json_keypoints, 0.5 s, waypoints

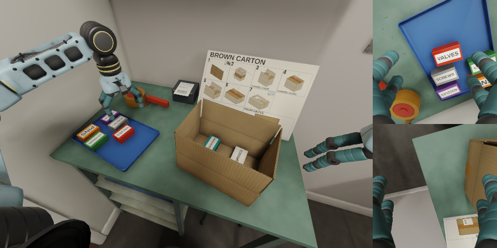R 353 -229 239, 0 0 -100, 23 97 0, 112, tips 18 -66 131, 19 66 131, -19 66 131, -19 -66 131. L 456 359 172, 0 -1 -100, -82 58 -1, 88, tips 19 52 131, 19 -52 131, -19 -52 131, -19 52 131. Base. Head 18 46. Camera 130 26 514, 66 22 -72, 31 -95 0
{"right": {"points": [353.3, -229.1, 359.1, 338.3, -293.4, 239.2, 368.2, -165.1, 239.0], "thumb": [18.1, -66.3, 131.4], "index": [18.6, 65.9, 131.4], "middle": [-18.6, 66.0, 131.3], "ring": [-18.6, -66.0, 131.4]}, "left": {"points": [456.0, 359.8, 292.2, 412.1, 389.8, 171.9, 500.1, 327.9, 172.4], "thumb": [18.7, 52.0, 130.8], "index": [18.6, -51.8, 131.1], "middle": [-18.6, -52.0, 131.1], "ring": [-18.6, 51.7, 131.0]}, "base": [0.0, 0.0, 0.000], "head": [0.317, 0.795]}

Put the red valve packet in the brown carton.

{"right": {"points": [353.3, -228.9, 359.1, 338.3, -293.4, 239.3, 368.2, -165.1, 238.9], "thumb": [18.2, -66.3, 131.4], "index": [18.6, 65.8, 131.5], "middle": [-18.6, 65.9, 131.3], "ring": [-18.6, -66.0, 131.5]}, "left": {"points": [453.1, 412.2, 222.2, 401.9, 429.6, 102.2, 504.5, 395.7, 102.1], "thumb": [18.7, 52.5, 130.5], "index": [18.6, -52.1, 131.1], "middle": [-18.6, -52.3, 131.0], "ring": [-18.6, 51.9, 130.8]}, "base": [0.1, 0.2, 0.000]}
